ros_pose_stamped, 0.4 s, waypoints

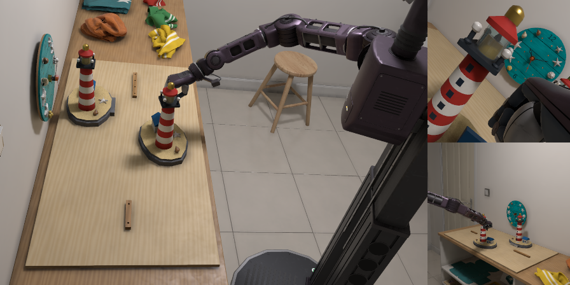R 640 -106 162, 20 23 -95, 77 56 29, 0, tips 18 37 68, 15 40 104, 5 37 63, -9 34 56, -19 32 50. Base. Camera 334 1066 1032, 9 -76 -64, -95 -25 17
pose: {position: {x: 0.6395, y: -0.1062, z: 0.1620}, orientation: {x: 0.445, y: 0.883, z: 0.148, w: 0.036}}
gripper: {position: 0.0000}
thumb: {thumb_x: 0.0176, thumb_y: 0.0368, thumb_z: 0.0675}
index: {index_x: 0.0148, index_y: 0.0397, index_z: 0.1044}
middle: {middle_x: 0.0051, middle_y: 0.0367, middle_z: 0.0627}
ring: {ring_x: -0.0087, ring_y: 0.0340, ring_z: 0.0559}
little: {little_x: -0.0186, little_y: 0.0324, little_z: 0.0503}
base: {forward: 0.0000, left: 0.0000, turn_left: 0.000}

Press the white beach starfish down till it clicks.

pose: {position: {x: 0.6155, y: -0.1001, z: 0.1108}, orientation: {x: 0.552, y: 0.817, z: 0.156, w: 0.064}}
thumb: {thumb_x: 0.0180, thumb_y: 0.0367, thumb_z: 0.0679}
index: {index_x: 0.0145, index_y: 0.0400, index_z: 0.1045}
middle: {middle_x: 0.0051, middle_y: 0.0367, middle_z: 0.0626}
ring: {ring_x: -0.0088, ring_y: 0.0340, ring_z: 0.0559}
little: {little_x: -0.0185, little_y: 0.0324, little_z: 0.0502}
